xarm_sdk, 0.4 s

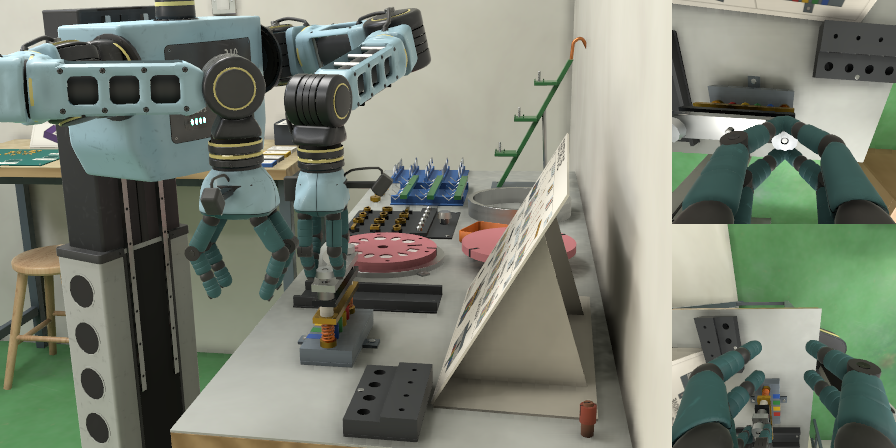R 404 -300 991, 0 0 -100, -94 -35 0, 45, tips 19 -31 131, 19 30 131, -19 30 131, -19 -30 131. L 390 -118 954, 0 0 -100, 40 -92 0, 0, tips 19 2 131, 19 -4 131, -19 -4 131, -19 6 131. Base. Camera 1009 -1029 1302, -53 81 -25, 84 54 -4
right.set_servo_cartesian([403.6, -300.4, 991.1, -179.8, 0.0, -69.7])
right.set_gripper_position(340)
right.move_thumb(18.5, -30.7, 131.4)
right.move_index(18.6, 30.3, 131.1)
right.move_middle(-18.6, 30.2, 130.7)
right.move_ring(-18.6, -29.8, 130.8)
left.set_servo_cartesian([390.4, -117.7, 953.7, -179.8, 0.0, 23.5])
left.set_gripper_position(0)
left.move_thumb(19.3, 2.4, 130.5)
left.move_index(18.6, -3.9, 130.9)
left.move_middle(-18.6, -3.7, 130.6)
left.move_ring(-18.6, 6.3, 130.8)
base.move(0.0, 0.0, 0.0)

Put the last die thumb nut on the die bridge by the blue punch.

right.set_servo_cartesian([403.6, -300.2, 991.2, -179.8, 0.0, -69.7])
right.move_thumb(18.5, -30.6, 131.4)
right.move_index(18.6, 30.6, 131.2)
right.move_middle(-18.6, 30.6, 130.8)
right.move_ring(-18.6, -29.9, 130.8)
left.set_servo_cartesian([390.0, -118.0, 952.8, -180.0, 0.0, -40.4])
left.move_thumb(18.3, -2.5, 128.2)
left.move_index(18.6, 4.8, 127.4)
left.move_middle(-18.6, 3.9, 127.1)
left.move_ring(-18.6, -2.2, 127.3)
base.move(0.0, -0.2, 0.0)
